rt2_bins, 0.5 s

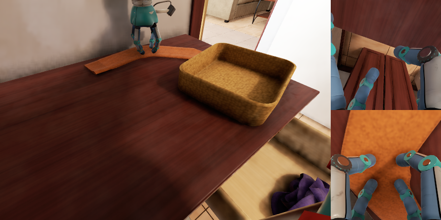R 608 -292 778, 0 -1 -100, -44 90 -1, 39, tips 0 -26 123, 26 0 123, 0 26 123, -27 0 123. L 364 317 913, 1 0 -100, -39 -92 0, 32, tips 0 23 123, 81 0 119, 0 -23 123, -81 0 119. Base. Head -35 45. Camera 144 -47 994, 58 -40 -71, -57 -82 0

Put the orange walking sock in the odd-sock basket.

0 128 128 124 128 128 128 178 128 130 128 127 128 128 128 127 128 130 128 128 128 128 128 128 128 128 190 128 128 128 128 128 128 128 128 128 128 128 128 128 128 128 128 128
